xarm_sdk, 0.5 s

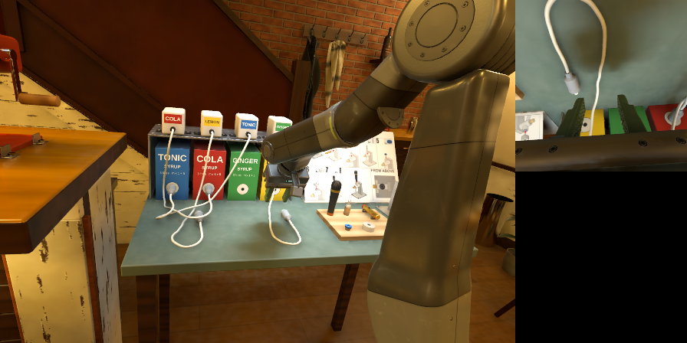R 567 -15 95, 50 -5 -87, 11 99 1, 44. Base. Camera -80 311 411, 88 -35 -32, -33 -94 11
arm.set_servo_cartesian([567.4, -15.5, 95.2, 179.5, 29.8, 173.4])
arm.set_gripper_position(340)
base.move(0.0, 0.0, 0.0)

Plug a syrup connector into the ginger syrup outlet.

arm.set_servo_cartesian([552.6, -71.2, 90.6, 179.8, 29.8, 173.3])
base.move(0.2, 0.0, 0.0)
